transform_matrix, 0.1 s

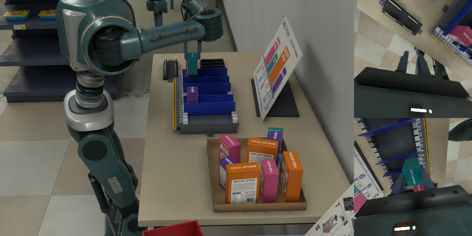R 391 78 1059, -1 0 -100, -97 25 1, 39. L 315 331 1102, 0 0 -100, 12 -99 0, 24. Base. Camera -88 -1566 1797, 21 83 -51, 97 -26 -3
right matrix: -0.246 -0.969 -0.014 0.391 -0.969 0.246 -0.001 0.078 0.004 0.013 -1.000 1.059; gripper: 0.039
left matrix: 0.993 0.115 -0.001 0.315 0.115 -0.993 0.001 0.331 -0.001 -0.001 -1.000 1.102; gripper: 0.024
base: 0.000 0.000 0.000

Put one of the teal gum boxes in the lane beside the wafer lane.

right matrix: -0.245 -0.969 -0.010 0.393 -0.969 0.245 0.007 0.084 -0.004 0.011 -1.000 1.035; gripper: 0.035
left matrix: 0.993 0.116 -0.001 0.315 0.116 -0.993 -0.001 0.330 -0.001 0.000 -1.000 1.102
